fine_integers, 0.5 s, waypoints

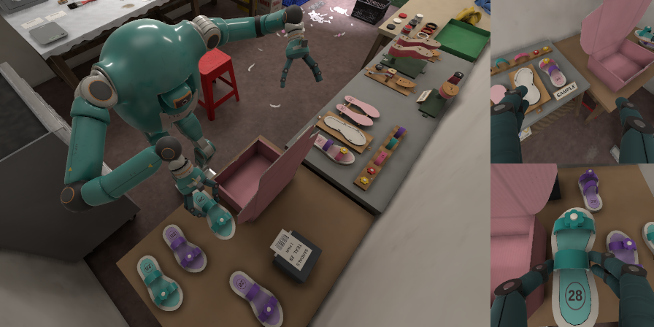R 543 -212 907, 58 -2 -82, -1 -100 2, 49, tips 0 -33 145, 12 30 146, -12 36 147. L 467 367 1024, 64 -41 -65, -58 -81 -5, 126, tips 0 75 145, 12 -74 147, -12 -74 147. Base. Camera 803 -327 1627, -34 38 -86, 73 68 1
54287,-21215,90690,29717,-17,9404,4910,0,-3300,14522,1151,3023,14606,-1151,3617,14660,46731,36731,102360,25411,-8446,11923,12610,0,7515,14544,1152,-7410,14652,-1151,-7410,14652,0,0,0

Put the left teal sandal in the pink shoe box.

53690,-18618,93675,29161,8637,10775,3452,0,-2142,14296,1151,2400,14497,-1152,2411,14463,46704,36723,102360,25412,-8445,11922,12610,0,7516,14544,1152,-7410,14652,-1151,-7410,14652,1,8,-1
